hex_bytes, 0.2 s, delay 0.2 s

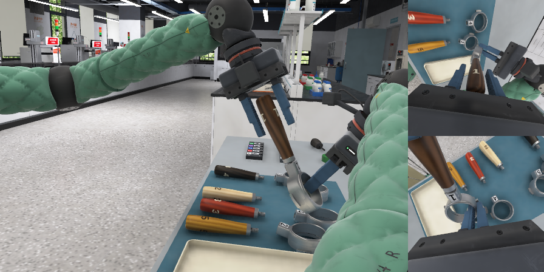R 205 222 602, -51 81 31, 51 -1 86, 7. L 128 116 614, 41 87 -27, 82 -48 -32, 46. Camera 1218, 1 22 97, 100 -3 0

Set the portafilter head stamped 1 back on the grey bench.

800800800800800800FEE8028067FF7FF7F32AB954
